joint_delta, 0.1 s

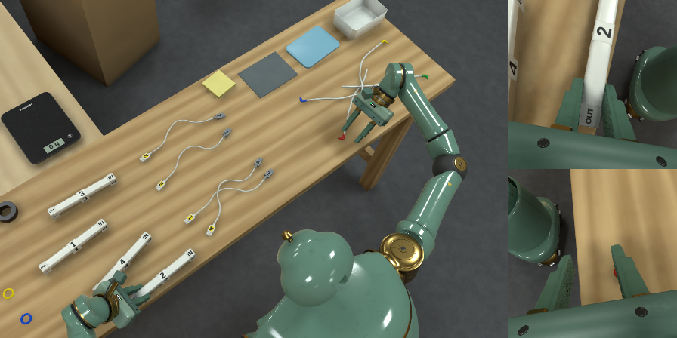R joints 103 73 -62 75 -103 136 -134, 534 -419 71, -9 69 -72, 99 13 0, 42. L joints 55 95 -27 118 -73 84 -87, 465 324 36, 10 -64 -76, -99 -14 -1, 22. Torso joints 97. Camera 53 352 1414, 36 -30 -88, -56 -82 6

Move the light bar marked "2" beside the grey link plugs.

R500500500499500500500500 L501486512505487507518478
